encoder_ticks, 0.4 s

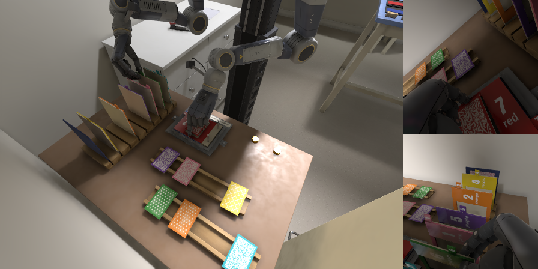R joints -15 2 38 102 43 -85 -13, 426 -172 150, -10 58 -81, 99 11 -5, 0, tips 15 39 124, 24 53 125, 7 53 126, -10 41 63, -21 39 56. L joints -15 -10 -15 98 -27 -60 43, 392 82 37, 0 0 -100, -99 -11 0, 59, tips 15 4 124, 15 -97 126, 6 -43 69, -10 -41 61, -22 -40 55. Torso joints 752. Base. Camera 742 383 571, -48 -38 -79, -63 77 1
1881,2074,2484,3213,2532,1078,1896,0,15,39,124,24,53,125,7,53,126,-10,41,63,-21,39,56,1878,1939,1877,3165,1741,1366,2539,59,15,4,124,15,-97,126,6,-43,69,-10,-41,61,-22,-40,55,752,0,0,2048

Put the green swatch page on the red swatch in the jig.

1881,2074,2484,3213,2532,1077,1896,0,17,60,116,22,45,121,6,41,120,-10,41,59,-20,39,54,1878,1941,1877,3166,1742,1364,2538,64,15,8,124,15,-101,125,6,-43,71,-10,-41,63,-22,-40,57,752,0,0,2048
